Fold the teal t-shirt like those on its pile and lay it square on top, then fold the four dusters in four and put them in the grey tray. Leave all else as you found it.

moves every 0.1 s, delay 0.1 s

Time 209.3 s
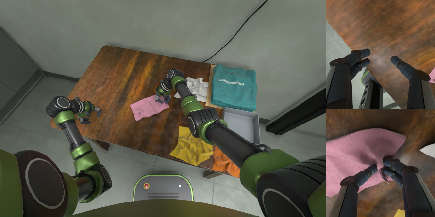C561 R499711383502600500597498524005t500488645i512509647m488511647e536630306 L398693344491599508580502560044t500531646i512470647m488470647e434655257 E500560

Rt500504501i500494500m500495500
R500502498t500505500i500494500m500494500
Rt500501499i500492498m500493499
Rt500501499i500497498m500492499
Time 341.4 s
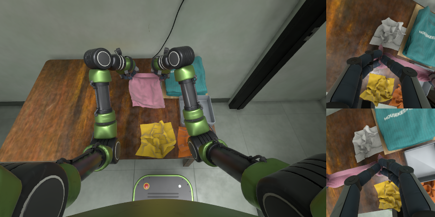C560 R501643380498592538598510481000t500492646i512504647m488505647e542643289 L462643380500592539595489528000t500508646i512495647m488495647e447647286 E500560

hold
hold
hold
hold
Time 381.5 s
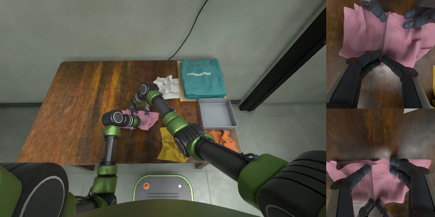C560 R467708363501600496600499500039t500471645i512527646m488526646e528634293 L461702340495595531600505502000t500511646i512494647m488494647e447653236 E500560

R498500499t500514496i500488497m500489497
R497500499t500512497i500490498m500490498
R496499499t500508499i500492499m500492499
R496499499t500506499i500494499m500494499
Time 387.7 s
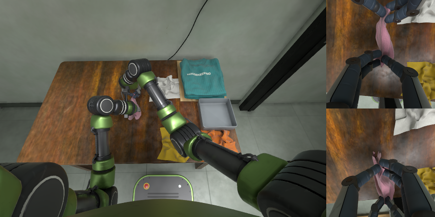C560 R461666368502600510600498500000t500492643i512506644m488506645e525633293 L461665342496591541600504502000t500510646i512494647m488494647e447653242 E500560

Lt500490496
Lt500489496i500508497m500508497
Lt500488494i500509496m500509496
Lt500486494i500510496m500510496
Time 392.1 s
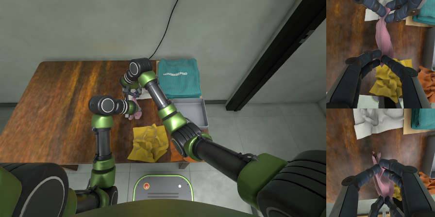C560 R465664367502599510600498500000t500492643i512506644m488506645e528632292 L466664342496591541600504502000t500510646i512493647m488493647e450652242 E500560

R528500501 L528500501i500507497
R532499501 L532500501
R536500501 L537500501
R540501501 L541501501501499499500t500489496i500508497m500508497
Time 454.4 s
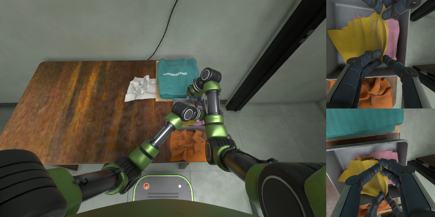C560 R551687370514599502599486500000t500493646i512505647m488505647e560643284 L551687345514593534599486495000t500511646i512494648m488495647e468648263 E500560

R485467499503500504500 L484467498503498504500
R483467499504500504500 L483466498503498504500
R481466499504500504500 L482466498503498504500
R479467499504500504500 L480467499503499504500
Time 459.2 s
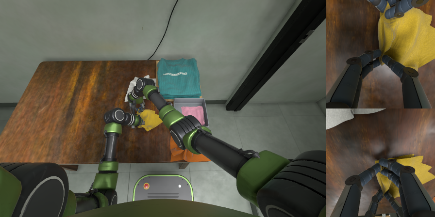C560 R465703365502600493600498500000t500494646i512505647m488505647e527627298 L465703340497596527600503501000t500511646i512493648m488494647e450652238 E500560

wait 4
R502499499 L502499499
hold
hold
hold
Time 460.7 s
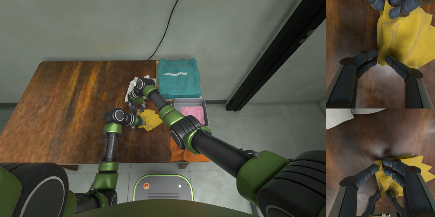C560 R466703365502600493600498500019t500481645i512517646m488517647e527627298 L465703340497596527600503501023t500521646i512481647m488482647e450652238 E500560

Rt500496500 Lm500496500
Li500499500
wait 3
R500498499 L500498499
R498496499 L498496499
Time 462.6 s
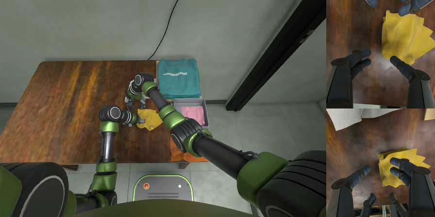C560 R466692365502600495600498500040t500471645i512528647m488528647e529631295 L465692337496596526600504501040t500529645i512472647m488472647e450652237 E500560

R536502493503500500500 L530499494498499501500
R539503493504500500500 L532500494
R537504493 L531500495498500501500
R529503494503500499500 L524501496499500501500
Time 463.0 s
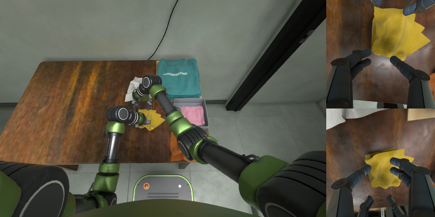C560 R476693364502600498600498500040t500471645i512528647m488528647e534636290 L473692336495597525600505501040t500529645i512472647m488472647e449652237 E500560

R517502496
hold
R502500499500500500500
hold
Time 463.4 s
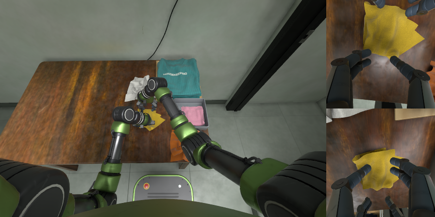C560 R481694363502600500600498500040t500471645i512528647m488528647e538639286 L477692335494597524600506501040t500529645i512472647m488472647e449652238 E500560

R501499499
R501500499
R501502500 L501500499
R502505501499500500500 L502501500
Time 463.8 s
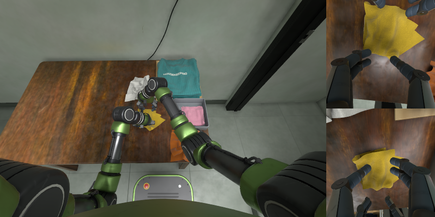C560 R482694363502600500600498500040t500471645i512528647m488528647e538639286 L477692335494597524600506501040t500529645i512472647m488472647e449652238 E500560

R503508502 L503503500501500500500
R503511502498500501500 L504505501
R503514502498500501500 L504506501502500500500
R503514502498500501500 L504507501502500501500
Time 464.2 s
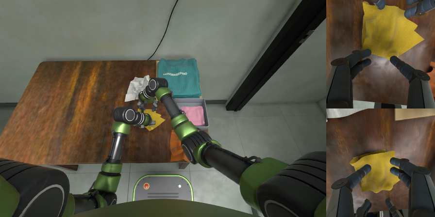C560 R482698364502600498600498500040t500471645i512528647m488528647e538638288 L478694336494597525600506501040t500529645i512472647m488472647e449652238 E500560

R502515501498500501500 L504507501
R502515501498500500500 L504507501502500501500
R501515500498500500500 L504506501502500500500
R501515500 L504506501502500500500
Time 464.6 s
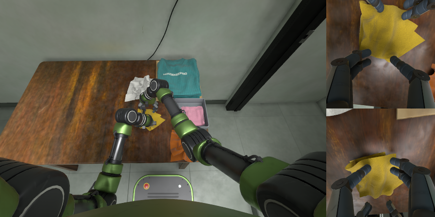C560 R483702364501600495600499500040t500471645i512528647m488528647e538637290 L479696337493596527600507502040t500529645i512472647m488472647e449652237 E500560

R501513499499500500500 L504505501502500500500
R501510499499500500500 L504504500
R500506499 L503502500
hold
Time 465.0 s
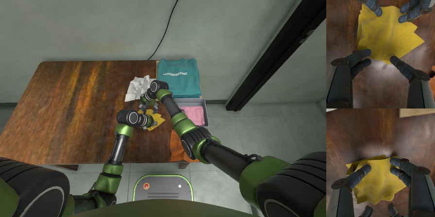C560 R483706364501600494600499500040t500471645i512528647m488528647e537636291 L480698337493596528600507502040t500529645i512472647m488472647e448652237 E500560

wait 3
R501501499t500499501
R500501499t500504501i500495500m500495500
R499501499
R498501499t500505500m500495500
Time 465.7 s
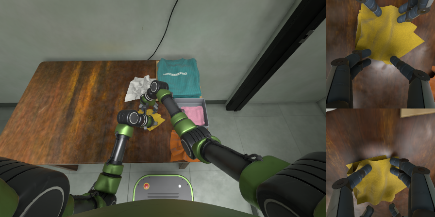C560 R482706364501600494600499500034t500474646i512525647m488525647e537636291 L480698337493596528600507502040t500529645i512472647m488472647e448652237 E500560

R497502499t500505500i500495500m500495500
R497502499t500505500i500495500m500495500
R497501499t500505500i500495500m500495500
R497501498t500505500i500495500m500494500
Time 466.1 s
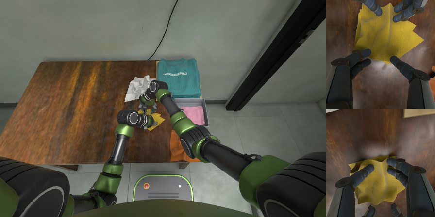C560 R481706365501600494600499500024t500479645i512520647m488520647e537636292 L480698337493596528600507502040t500529645i512472647m488472647e448652237 E500560

R496501498t500505500i500495500m500494500
R496501498t500505500i500495500m500494500
R496502498t500505500i500495500m500494500
R496502498t500505500i500495500m500494500
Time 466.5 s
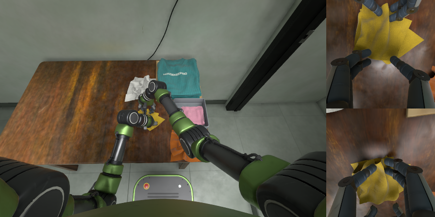C560 R480706365501600494600499500013t500484645i512515647m488514647e536635292 L480698337493596528600507502040t500529645i512472647m488472647e448652237 E500560

R496501498t500505500i500495500m500494499
R496501498t500505500i500495500m500493499
R496501499t500505500i500495500m500494499
R497502499t500505500i500495500m500494500
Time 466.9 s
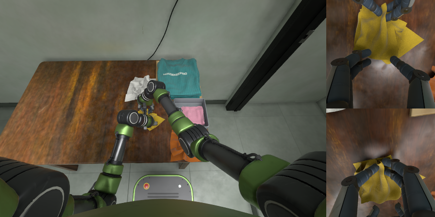C560 R478706365501600494600499500003t500489645i512510647m488508647e535635293 L480698337493596528600507502040t500529645i512472647m488472647e448652237 E500560

Rt500505500i500495500m500494500
Rt500505500i500494500m500494500
R500502498t500501500i500494500m500493499
Ri500493499m500497498
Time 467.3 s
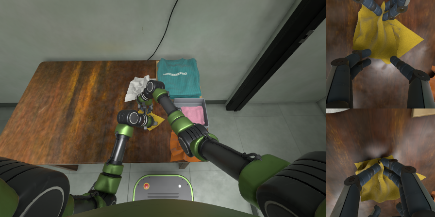C560 R478706365501600494600499500000t500491647i512508648m488507648e534634293 L480698337493596528600507502040t500529645i512472647m488472647e448652237 E500560

Rt500506498i500495498m500493497
Rt500513494i500491495m500489495
Rt500518491i500488493m500485493
Rt500518491i500487493m500485493
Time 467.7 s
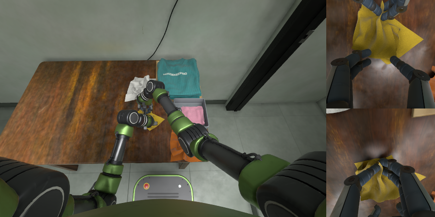C560 R478706365501600494600499500000t500492646i512505647m488505647e534634293 L480698337493596528600507502040t500529645i512472647m488472647e448652237 E500560

hold
L500500499
hold
R501500498498500500500 L500500501
R501497499496500500500 L499501503498500500500
R502493501494500500500 L499502507497500500500
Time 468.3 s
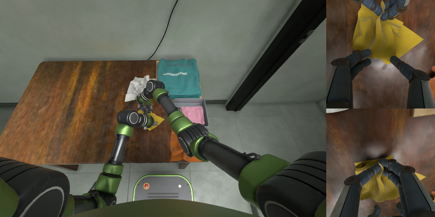C560 R478706365501600493600499500000t500492646i512505647m488505647e534634294 L480698338493596528600507502040t500529645i512472647m488472647e448652237 E500560

R502488503492500500500 L499504509495500500500
R502486503491500500500 L499506509494500500500
R502486503491500500500 L499507508494500500500
R502489501 L499508505495500500500
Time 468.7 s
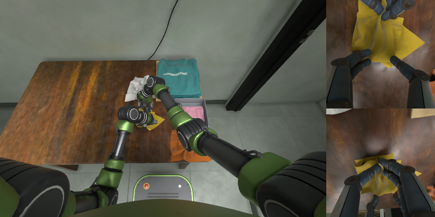C560 R478703365502599485600498500000t500493645i512505647m488504647e534631297 L480699340493597523600506501040t500529645i512472647m488472647e449652241 E500560

R501493500496500500500 L499509503496500500500
L500511501496500500500
L500512500
L501512500497500500500
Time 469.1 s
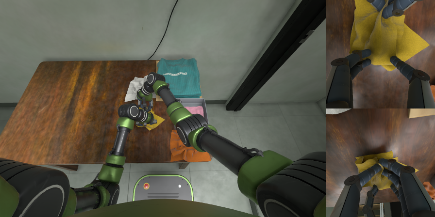C560 R479701365502598480600498500000t500493645i512505647m488504647e533628300 L479703341493598518600506501040t500529645i512472647m488472647e450652245 E500560

R501499500 L501510500
L501507500
hold
hold
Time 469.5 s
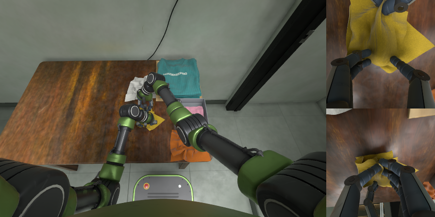C560 R479701366502598480600498500000t500493645i512505647m488504647e533628300 L480706341493598516600506501040t500529645i512472647m488472647e451652247 E500560

hold
L499501498t500499500i500502500m500501500
L498501499t500496500i500505500m500505500
L496501499
L496500499t500496500i500505500m500505500
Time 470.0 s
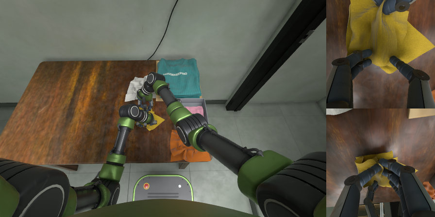C560 R479701366502598480600498500000t500493645i512505647m488504647e533628301 L479706341494598516600506501034t500526645i512475647m488475647e450652247 E500560

L495500499t500496500i500505500m500505500
L496500499t500496500i500505500m500505500
L495501499t500496500i500505500m500505500
L496501499t500496500i500505500m500505500
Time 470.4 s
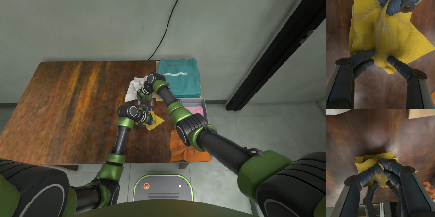C560 R479701366502598480600498500000t500493645i512505647m488504647e533628301 L478706341494598516600506501026t500523645i512480647m488480646e450652246 E500560

L495501499t500496500i500505500m500505500
L496501499t500496500i500505500m500504500
L495501499t500496500i500505500m500504500
L496501499t500495500i500505500m500504500
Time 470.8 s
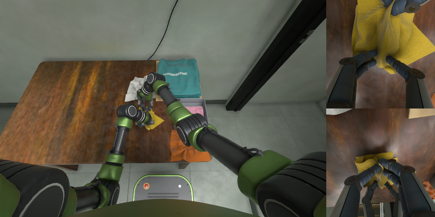C560 R479701366502598480600498500000t500493645i512505647m488504647e533628301 L476706341494598516600506501018t500520645i512485647m488485646e450652246 E500560

L495501499t500495500i500505500m500504500
L496501499t500495500i500505500m500504500
Lt500495500i500505500m500504501
L498501499t500495500i500505500m500504501
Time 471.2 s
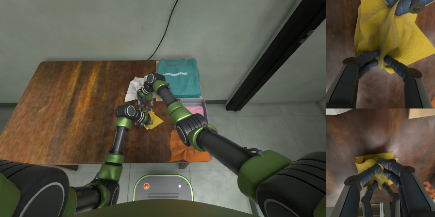C560 R479701366502598480600498500000t500493645i512505647m488504647e533628301 L475706341494598516600506501009t500516646i512490647m488489646e450652246 E500560

Lt500494500i500506500m500504501
Lt500498499i500506499m500506499
Lt500499499i500507499m500506499
Lt500494497i500504498m500504498
Lt500487495i500508496m500507497
Lt500482493i500511494m500511495
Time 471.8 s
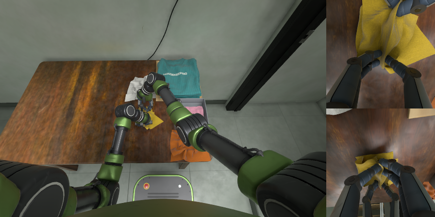C560 R479701366502598480600498500000t500493645i512505647m488504647e533628301 L475706341494598517600506501005t500516646i512495648m488492647e450652246 E500560

Lt500481492i500513494m500511495
Lt500483493i500512494m500511495
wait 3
R500497499501501500500 L500498498500501500500
R500495499502503500500 L499493498501503500500
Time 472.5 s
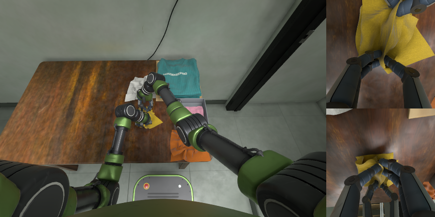C560 R479701366502598480600498500000t500493645i512505647m488504647e533628301 L475706341494598516600506501000t500511645i512495647m488493646e450652246 E500560

R499492499503505500500 L498487498502505499500
R498490499504507500500 L498482499504507499500
R496486500505507500500 L497476500505508499500
R494483500506507500500 L496473500505508499500
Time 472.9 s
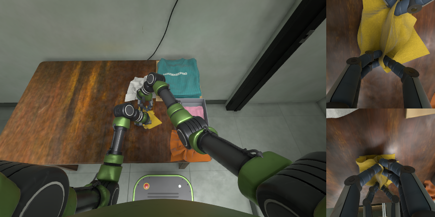C560 R478699366501599483600498495000t500493645i512505647m488504647e534631297 L474702341495598519600506496000t500510645i512495647m488494646e450652245 E500560

R493479501506506500500 L495470501506506499500
R491477501507504500500 L494469501506504499500
R490475501507502499500 L492468501506501499500
R488473502508500499500 L491468501507500499500
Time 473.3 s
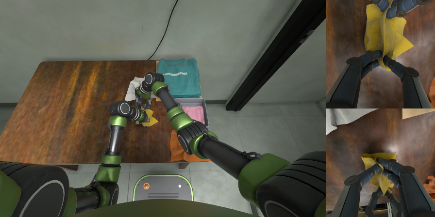C560 R476692366500599490599499489000t500493645i512505647m488504647e534633293 L473693342498597525599505490000t500510645i512495647m488494646e450652244 E500560

R487471502508499499500 L489468502507499499500
R485469503508498499500 L487469503507498499500
R484468504508497499500 L486468504507498499500
R483466504508497499500 L484469504507497499500
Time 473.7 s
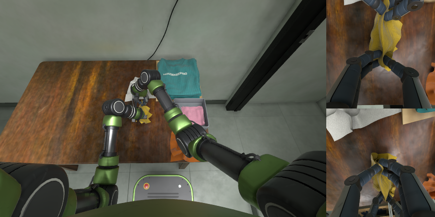C560 R471684368501600498599499490000t500493645i512505647m488504647e532633292 L469683343499595533600504491000t500509645i512495647m488494646e450652243 E500560

R482466504508497499500 L484469504507497499500
R481466505507497499500 L483469504507497499500
R481467505506497499500 L484468504506497500500
R481468505505497499500 L483468504505498500500
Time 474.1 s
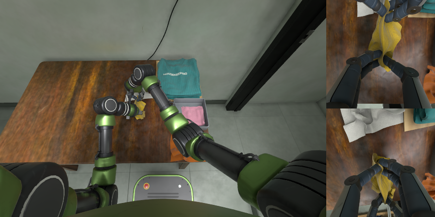C560 R466673369502600507600498493000t500493645i512505646m488504647e528631293 L464673345499592539600503495000t500509645i512495647m488494646e450652243 E500560

R481468506505498499500 L483468505505498500500
R480467506505498500500 L482468505505498500500
R480468506505498500500 L482468506505498500500
R480468506504498500500 L481468506504497500500
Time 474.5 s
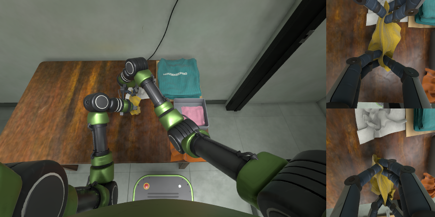C560 R460665371503599511600498495000t500493645i512505646m488504647e525628295 L459665347498590544600503497000t500509645i512495647m488494646e450652245 E500560

R479469506504498500500 L481468506504497500500
R478469506503498500500 L481470506503498500500
R480472506503498500500 L482472505503498500500
R483475506502498500500 L484475505
